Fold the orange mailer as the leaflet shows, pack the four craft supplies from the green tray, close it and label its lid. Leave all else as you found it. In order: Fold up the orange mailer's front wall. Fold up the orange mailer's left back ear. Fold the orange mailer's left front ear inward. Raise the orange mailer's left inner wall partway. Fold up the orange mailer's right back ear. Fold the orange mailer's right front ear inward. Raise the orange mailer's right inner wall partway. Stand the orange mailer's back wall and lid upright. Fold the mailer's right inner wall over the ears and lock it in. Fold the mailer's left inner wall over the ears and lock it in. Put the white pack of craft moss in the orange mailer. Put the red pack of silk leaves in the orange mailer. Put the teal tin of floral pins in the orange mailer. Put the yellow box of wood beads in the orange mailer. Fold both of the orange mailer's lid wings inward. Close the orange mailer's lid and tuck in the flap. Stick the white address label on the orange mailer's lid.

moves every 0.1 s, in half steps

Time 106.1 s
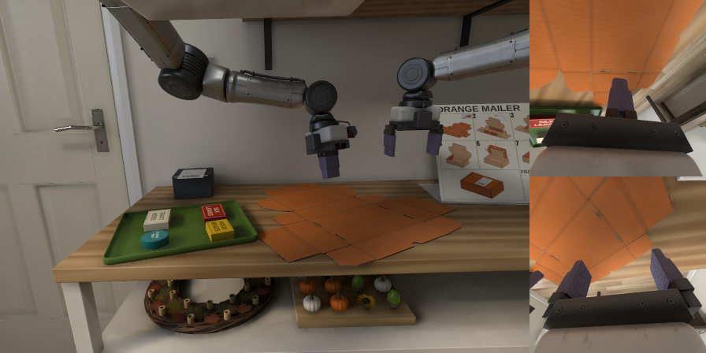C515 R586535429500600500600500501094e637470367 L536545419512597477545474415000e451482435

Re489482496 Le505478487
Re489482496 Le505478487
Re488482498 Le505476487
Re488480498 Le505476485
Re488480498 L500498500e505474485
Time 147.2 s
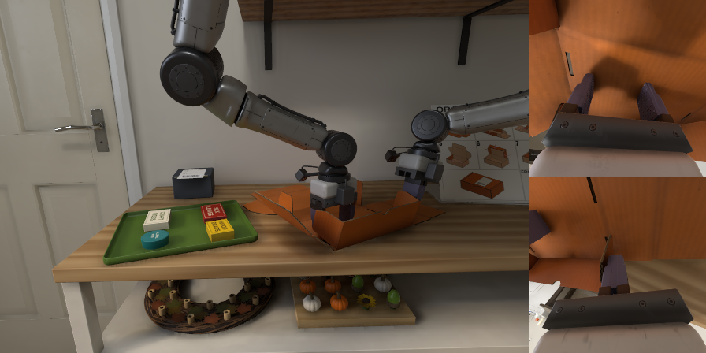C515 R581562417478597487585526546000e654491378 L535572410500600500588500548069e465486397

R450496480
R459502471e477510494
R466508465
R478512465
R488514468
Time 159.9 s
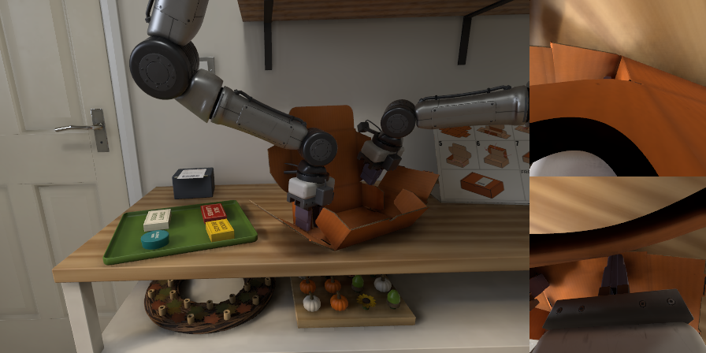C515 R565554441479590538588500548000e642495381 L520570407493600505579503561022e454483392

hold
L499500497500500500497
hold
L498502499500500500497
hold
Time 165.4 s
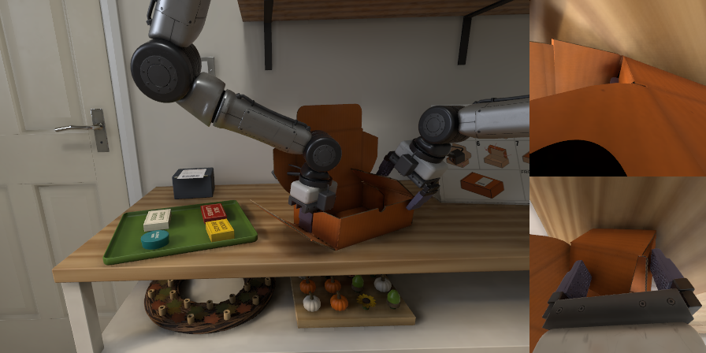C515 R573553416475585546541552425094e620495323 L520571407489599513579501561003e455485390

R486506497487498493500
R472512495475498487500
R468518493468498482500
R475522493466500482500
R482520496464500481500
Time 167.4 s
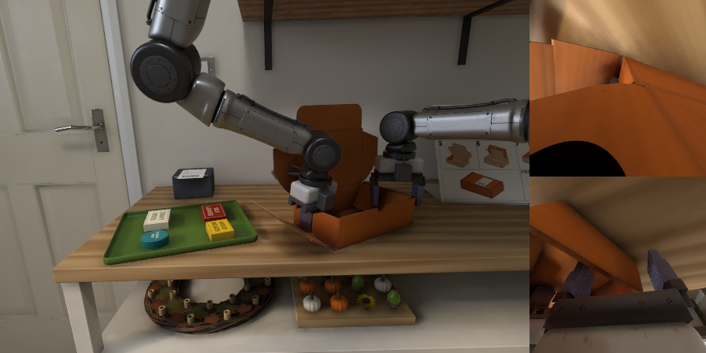C515 R575563422500600500600500496081e627501360 L520571407490599513579501561002e455485390

R494500547500422500500
R491500539501432498476 L498514499497502501500
R491500526501452498500
R489500513501472498483
R487504500497486497500
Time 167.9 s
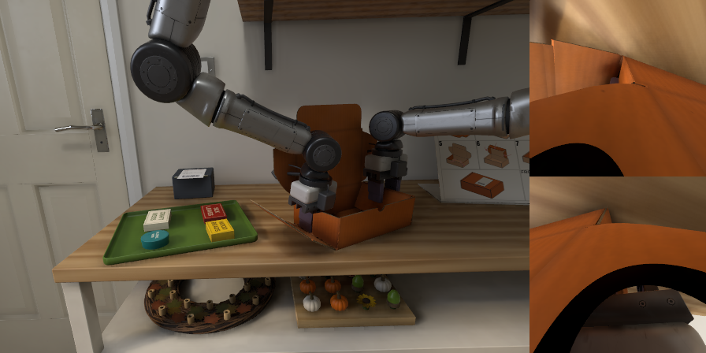C515 R571563429500600500588500547040e629500374 L521571407490599512579500562003e456485390

R485508495493496495495
R492516493489500494500
R499522496487500493500
R505526498490500492500
R507524498492500493487
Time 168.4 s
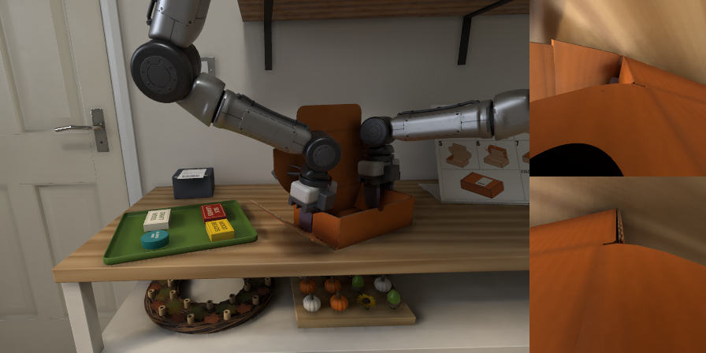C515 R568567428504600492587500549035e624500377 L521571407490599512579501562003e456485390

R510516501495500496500
R513508505496502499480
R515508505499502497500
R517508506
R515506505
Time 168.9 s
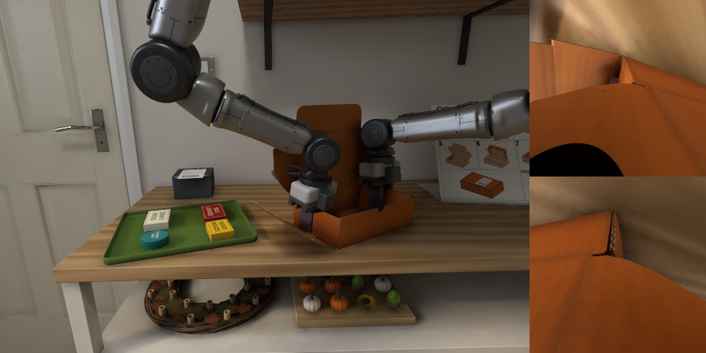C515 R570568428503599489587503549019e624499378 L521571407490599513579500562003e456485390

R513506505
R510504501
hold
R504502499
R504500499498500499497
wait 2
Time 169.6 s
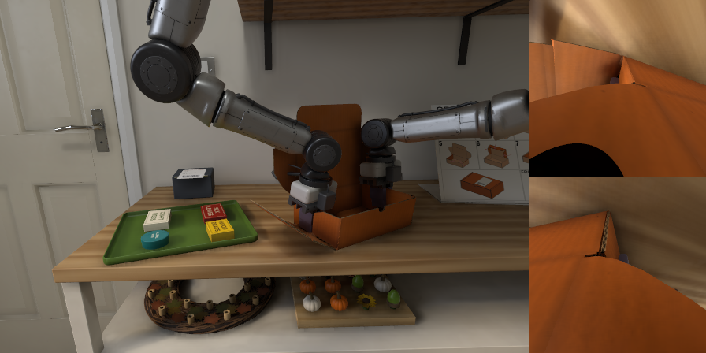C515 R571567429505599490587500549009e624500378 L521571407490599512579500562003e456485390

hold
hold
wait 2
R504508499 L498514499497502501490
R504516499 L498512499497502501510
R504522499 L498510499
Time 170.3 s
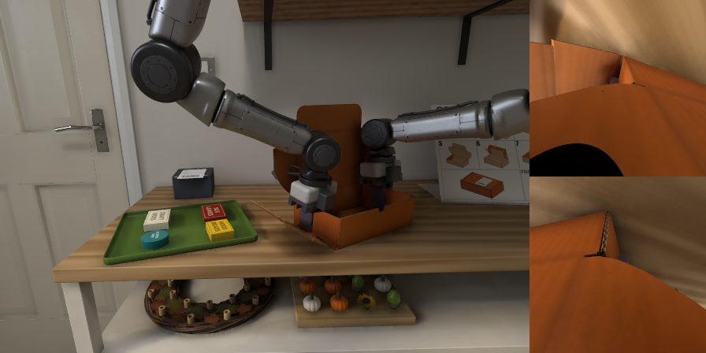C515 R571567429506599490587500549009e624499378 L521571407490599512579501561003e456485390

R504526499 L498506499
R504528499 L498504499
R504530499499502497510 L495502496
R504534499499502497506 L496488494
R504534499 L499466491498502499500e485488507
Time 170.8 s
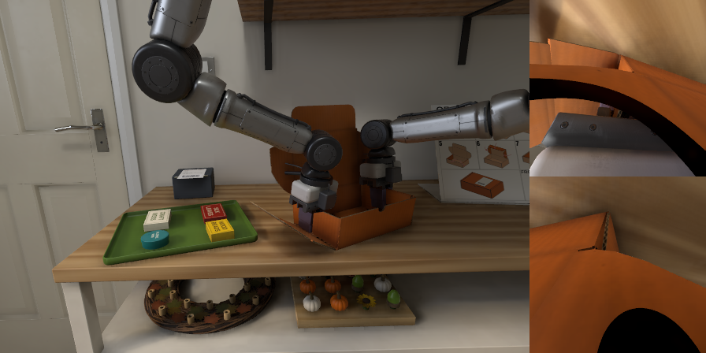C515 R571568429506599490587500549010e624499379 L521571407490599512579501561013e455485390

R505534498 L502438488496504499500e475480512
R503520499 L504418482495506496500e469476510
R503520497 L492416461495506496500e459474496
L477424439495506496500
R504512495 L456442425493506495500
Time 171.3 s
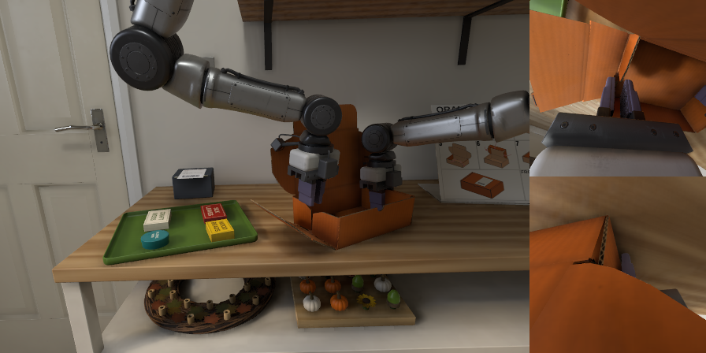C515 R571570429505600492587500549015e624500378 L520552399493599509582501557013e446479390

R504508495 L438460423493506495500
R504508495 L421480430494506498500
R503508497494500498500 L412494437494506498540e426440457
L403500443495506496540e427432460
L407504446495506496540e434430460
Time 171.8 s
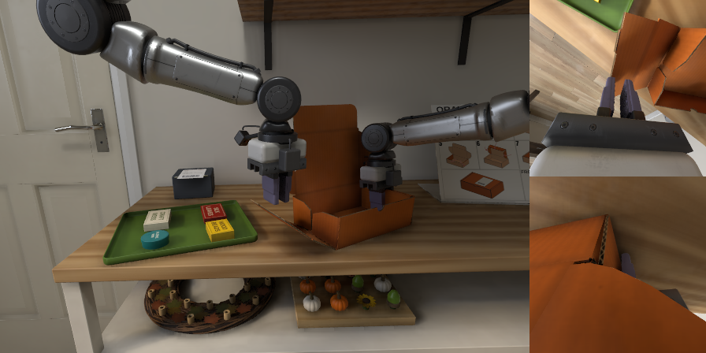C515 R571570429505599491587500549015e624500378 L499546382497600504585501552013e427465378

L419518453493506495540e453446465
L437534463495506496538e471464475
L467544480497504497500
L492540493
L504526501498500499500
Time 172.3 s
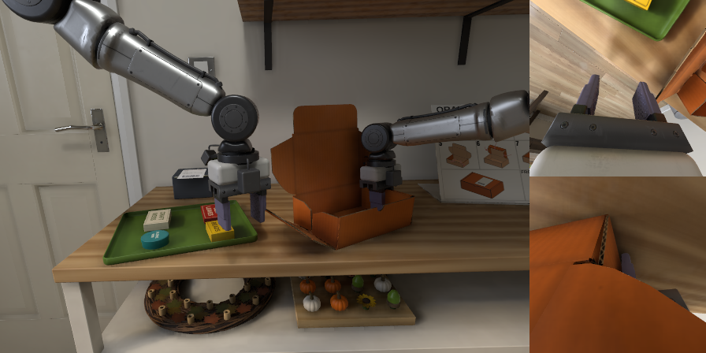C515 R571570429505599491587500549015e624499378 L486554374500600501587500549058e421459373

hold
hold
L502500501
hold
hold
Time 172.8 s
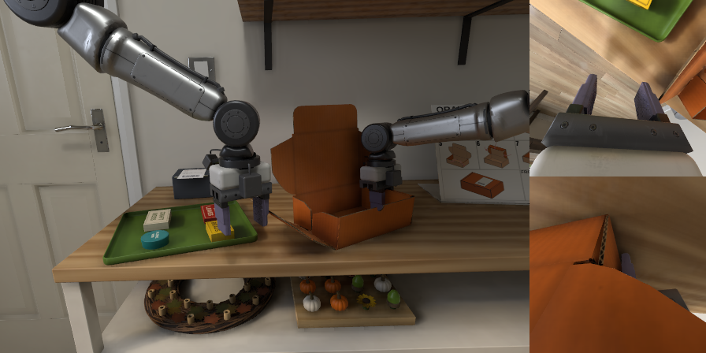C515 R571570429505599491587500549015e623499378 L487555374500600500587500549060e421459373

L514500509
L527496520
L541482527
L550466528
L573454540e530526540
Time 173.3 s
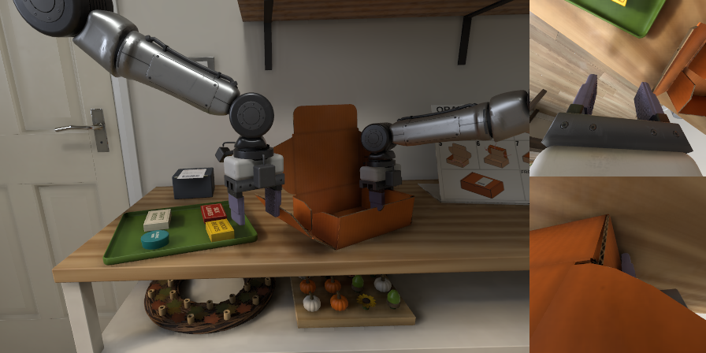C515 R571570429505599491587500549015e624499378 L494551379500600500587500549060e424462376

L594454552
L603466557
L598484553
L588506550e575548552
L577520542
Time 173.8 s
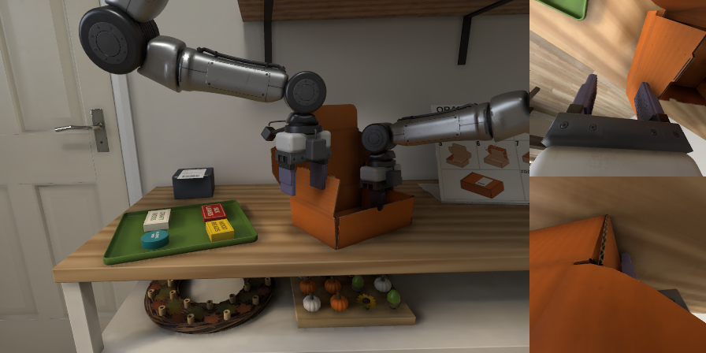C515 R571570429505599491587500549015e623500378 L518544392500600500587500549060e440474390

L553526529
L538532520
L530536517
L528538516
L523538512
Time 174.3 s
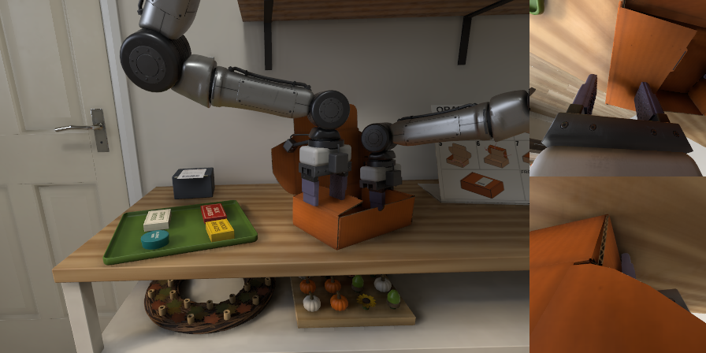C515 R571570429505599491587500549015e624499379 L528553398500600500587500549060e451481394

L513538507500500500486
L497534497e506504500
L484528490500502500478
L484526490
L489528494500500500473
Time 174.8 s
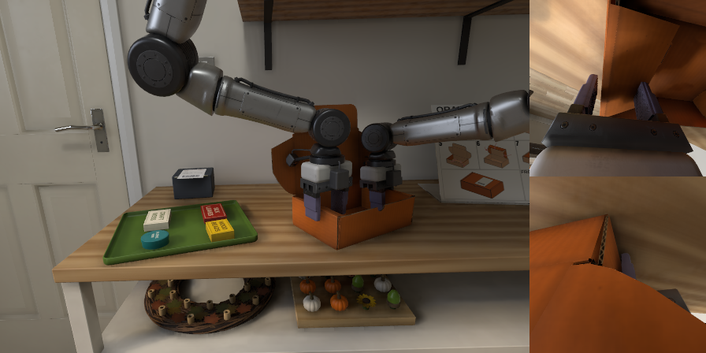C515 R571570429505599491587500549015e623499378 L528561398500600500587500548054e453482393

L493532495
L493534495499500502500
L497532497
L497526497499500502488
L493516495
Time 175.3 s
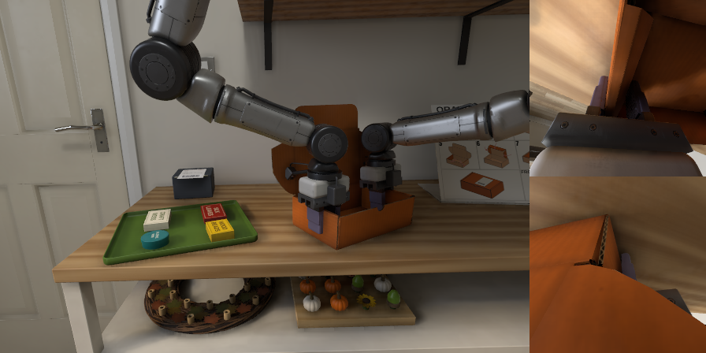C515 R571570429505599491587500549015e623499378 L527568397500600500587500549027e455484391

L493508495500500500490
L489508494500500500490
L488508492499500502490
L488506492497500503490
L490504492496500505490
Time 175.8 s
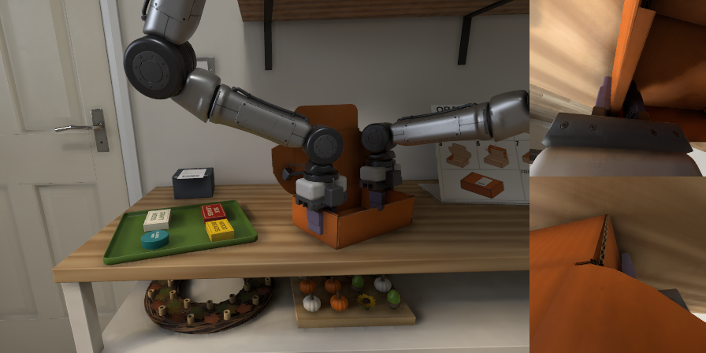C515 R571570429505599491587500549015e623499378 L526568397503600501587497549020e453483390

L491502495495502507490
L493502495497502508491
L495502496498500506492
L497500497
hold
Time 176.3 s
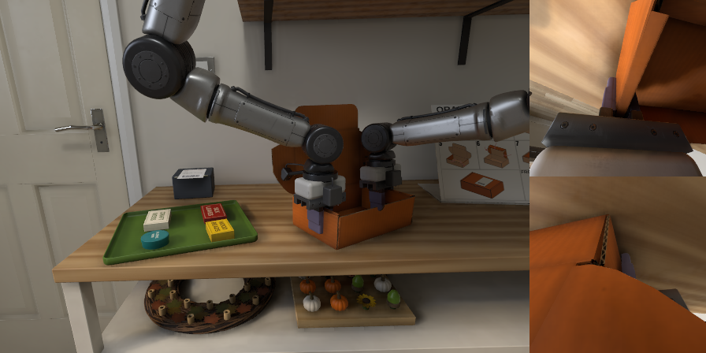C515 R571570429505599491587500549015e623499378 L525568396501600500587499549009e453483390

hold
L501508498500502500497
L501518498
L501524498e509506503
L501530498e511506504
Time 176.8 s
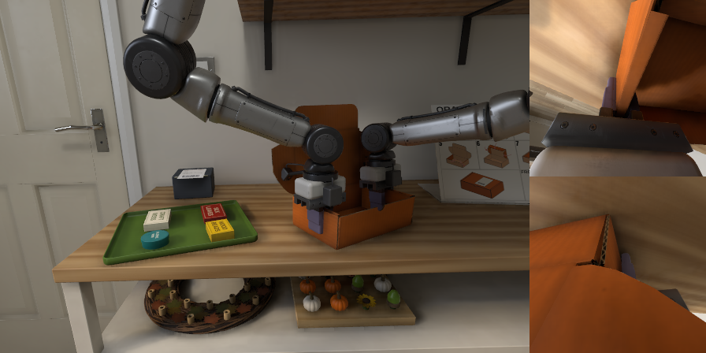C515 R571570429505599491587500549015e624499378 L525568396500600500587500549009e453483390

L501532498500500500505
L501534498500502500510
L501536498500502500506
L501536498
R504508495 L501536498
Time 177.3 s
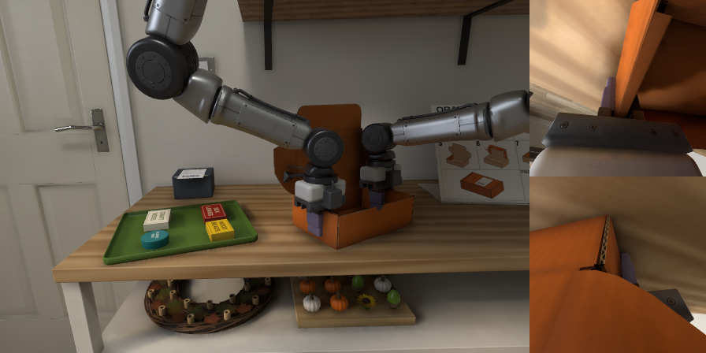C515 R571570430505599491587500549015e624499378 L525571396499600500587501549016e454484390

hold
L501520498
hold
hold
R504494495497500497509 L499498497499500502509
R504480495 L499478497
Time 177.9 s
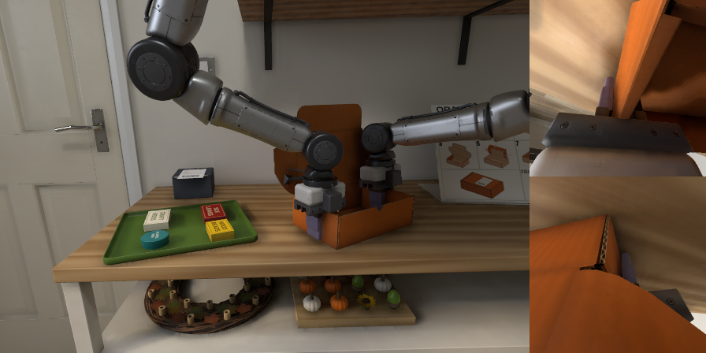C515 R571570429505599490587500549015e624500378 L525570396500600500587500549015e454484390

R501482496 L501476498
R499490502
R499498502
hold
hold
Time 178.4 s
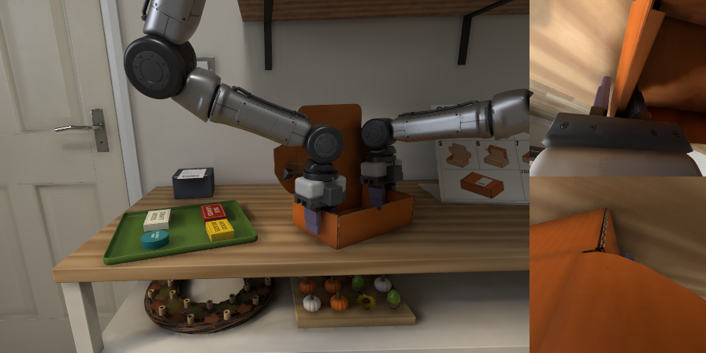C515 R571567429506599489587500549024e624499378 L525567396500600500587500549024e453483390

L500500500
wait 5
R498502499
hold
hold
hold
R500500500 L500500500
R500492500e505490504 L500492500e499488504
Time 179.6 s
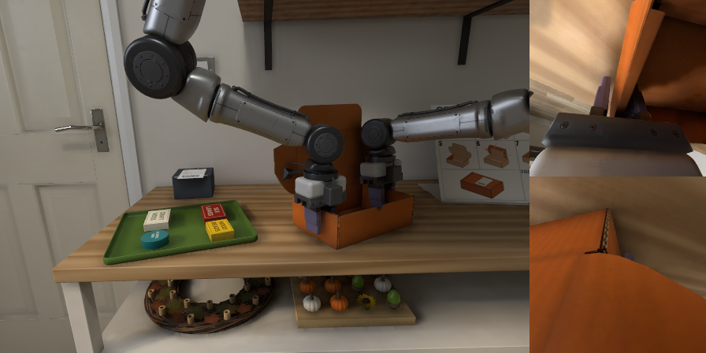C515 R571567429506599489587500549024e624499378 L525567396500600500587500549024e453483390

R500476500e505474504 L500476500e499474504
R501458503e504462501 L499458502e499460502
R500448500e503458499 L500448500e496454501
R500452500e503458499 L500450500e497454501
R500456500e501458498 L502454501e498456499
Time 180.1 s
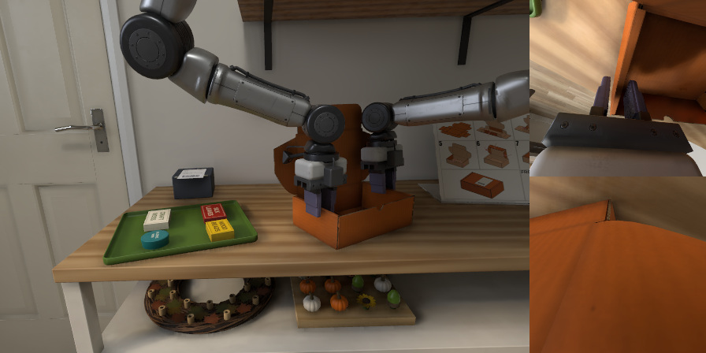C515 R571557429506599489587500549024e625490379 L525557396500600500587500549024e452474391

R500458500e500458500 L500458500e500458500
R501460498e500458500 L500462500e500458500
R500470500e498458499 L500470500e504460499
R500484500e496470501 L502484501e504474499
hold
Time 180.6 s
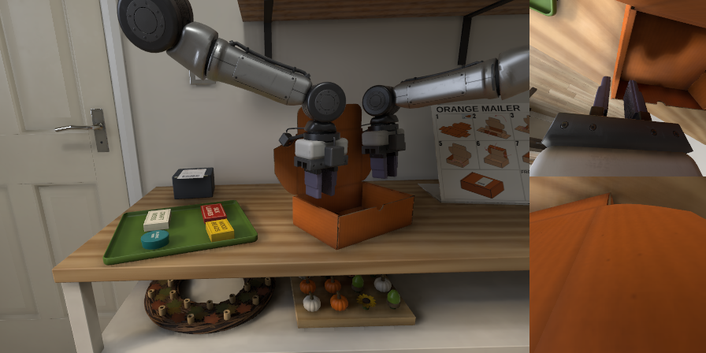C515 R571548429506599489587500549024e624480379 L525548396500600500587500549024e453464391

hold
R500500500
hold
R502500501 L496498499
R518492502501500503500 L484490492
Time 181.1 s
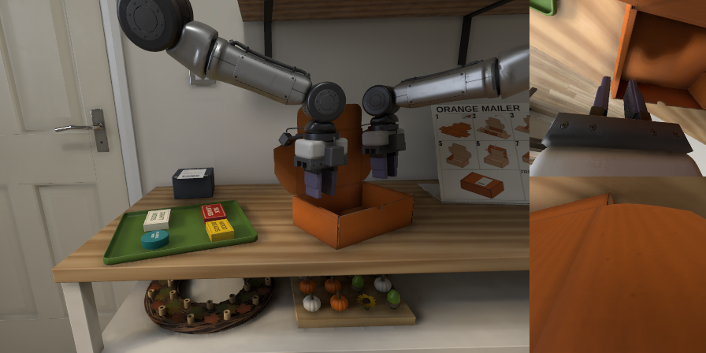C515 R571548429506599489587500549024e624480379 L525548396500600500587500549024e453464391

R541482504505500504500 L466482482
R564474505509500505500 L441484469
R576470507509500505500 L416492460500502500500
R578468508509500505500 L400500478500506500500e428450477
R571470508509500505500 L394504507501508498540e432442493
